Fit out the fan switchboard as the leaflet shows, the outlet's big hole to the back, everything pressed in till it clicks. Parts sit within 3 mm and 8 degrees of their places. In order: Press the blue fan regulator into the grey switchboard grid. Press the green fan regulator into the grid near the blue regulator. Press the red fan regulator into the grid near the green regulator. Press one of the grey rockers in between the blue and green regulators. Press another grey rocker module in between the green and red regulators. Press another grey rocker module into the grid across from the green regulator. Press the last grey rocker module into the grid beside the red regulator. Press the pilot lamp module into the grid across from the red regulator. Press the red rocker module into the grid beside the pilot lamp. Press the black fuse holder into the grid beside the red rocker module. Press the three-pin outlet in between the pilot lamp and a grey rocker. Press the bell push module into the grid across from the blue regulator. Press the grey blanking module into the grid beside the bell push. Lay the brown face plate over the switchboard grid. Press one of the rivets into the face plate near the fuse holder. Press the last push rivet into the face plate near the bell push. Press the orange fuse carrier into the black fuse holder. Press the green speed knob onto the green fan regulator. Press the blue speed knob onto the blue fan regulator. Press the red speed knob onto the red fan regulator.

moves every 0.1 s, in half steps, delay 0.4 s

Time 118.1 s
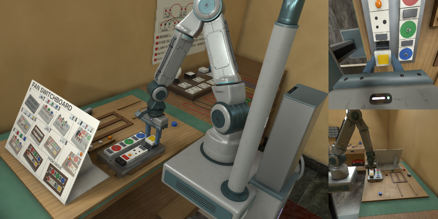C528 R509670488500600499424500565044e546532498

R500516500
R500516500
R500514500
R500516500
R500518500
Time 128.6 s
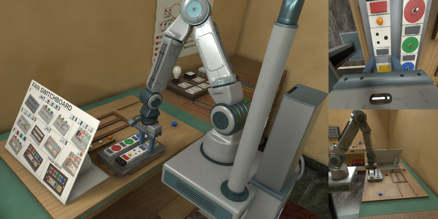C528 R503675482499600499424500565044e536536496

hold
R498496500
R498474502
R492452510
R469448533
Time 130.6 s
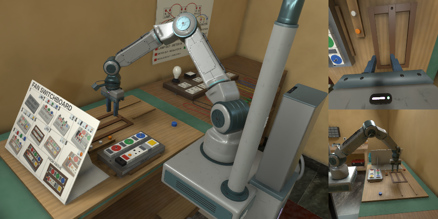C528 R457664528500600499424501565040e532557522

hold
hold
R494520492
R488542484
R484552480
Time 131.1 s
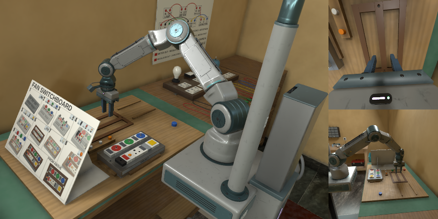C528 R452669534500600499424500565040e527565525

R486548480
R492538488
R496528496
R500520500
R500514500
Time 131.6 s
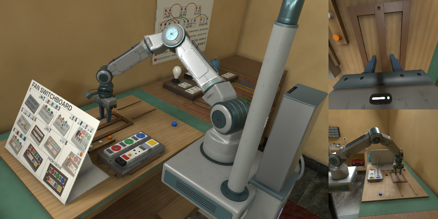C528 R449677531500600500424500565040e523569525

R500510500
R500506500
hold
hold
R500504500500502500460
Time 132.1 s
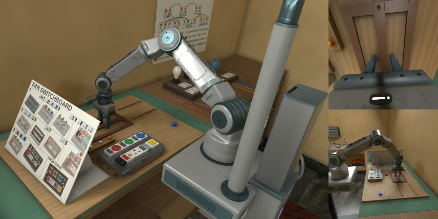C528 R449684529500600500424500565040e520573525

hold
hold
hold
R502490500
R502466500
R508442490
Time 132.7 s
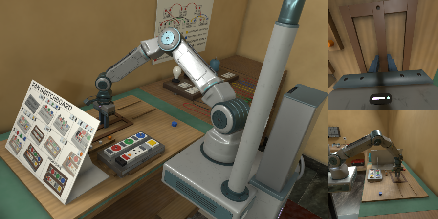C528 R448684529499600500425499566023e519573525

R525428470
R539432449e538434477
R553446431e541434473
R563464421500498498500
R568476415
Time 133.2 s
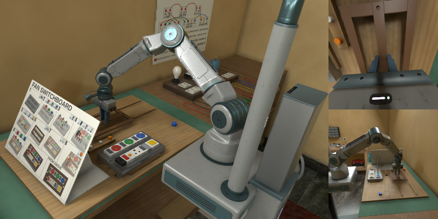C528 R450676528499600500425499566023e522568524

R568484413
R568490413
R568498415
R568504415
R563510421
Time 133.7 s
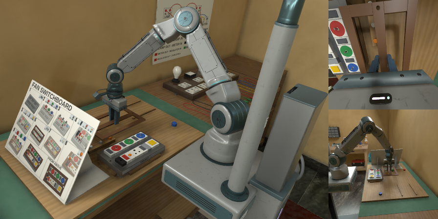C528 R466664508500600501424499565023e532550515

R555516431
R543524445
R529528463
R516524480
R508512492
